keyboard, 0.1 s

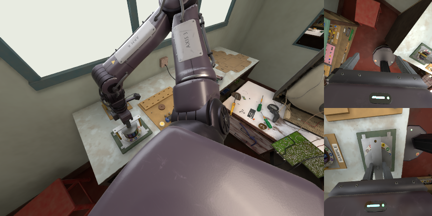R -182 488 301, 0 100 0, 64 0 -77, 25. L -473 277 -41, 0 100 0, 45 0 89, 110. Base. Head -63 50. Camera 613, 0 77 64, 100 0 0

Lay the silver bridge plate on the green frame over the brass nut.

R> f1 x8
